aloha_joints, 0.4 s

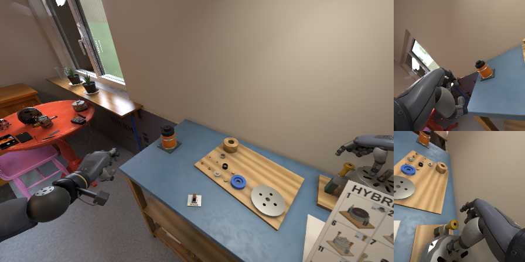R joints 107 96 -104 82 110 -62 -38, 449 -596 201, 0 0 -100, 94 34 0, 59, tips 15 -4 124, 15 97 125, 6 44 74, -10 40 66, -21 39 59. L joints 63 75 -85 129 -4 -42 87, 539 243 177, 56 -12 -82, -80 18 -57, 16, tips 17 -25 106, 17 -68 108, 6 -44 74, -10 -40 66, -22 -39 60. Torso joints 752. Base. Camera 137 -9 617, 79 -8 -60, -10 -99 0
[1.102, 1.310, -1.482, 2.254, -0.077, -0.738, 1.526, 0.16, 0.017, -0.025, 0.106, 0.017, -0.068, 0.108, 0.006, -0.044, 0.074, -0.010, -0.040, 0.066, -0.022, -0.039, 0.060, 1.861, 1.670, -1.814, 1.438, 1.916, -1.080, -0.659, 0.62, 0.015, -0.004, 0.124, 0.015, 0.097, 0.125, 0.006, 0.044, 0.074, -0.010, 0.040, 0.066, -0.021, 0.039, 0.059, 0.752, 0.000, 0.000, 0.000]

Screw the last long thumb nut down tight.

[1.102, 1.310, -1.482, 2.254, -0.077, -0.738, 1.526, 0.16, 0.017, -0.025, 0.107, 0.017, -0.068, 0.108, 0.006, -0.044, 0.073, -0.010, -0.040, 0.066, -0.021, -0.039, 0.060, 1.851, 1.665, -1.823, 1.433, 1.925, -1.062, -0.667, 0.31, 0.015, 0.018, 0.125, 0.015, 0.075, 0.125, 0.006, 0.044, 0.074, -0.010, 0.040, 0.066, -0.021, 0.039, 0.059, 0.752, 0.000, 0.000, -0.001]
